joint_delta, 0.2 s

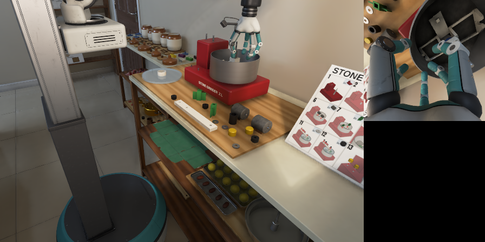R joints 20 46 82 0 54 -20, 645 -212 1072, -2 1 -100, 100 -1 -2, 58, tips 0 -55 147, 38 -12 147, 9 13 141, -24 33 146, -47 -15 147. Torso joints 854. Base. Camera -114 -933 1347, 45 72 -53, 85 -52 0

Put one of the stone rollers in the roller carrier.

R500500500500500500493t500499500i500500500m492489491r500500500l495499500 B500500500
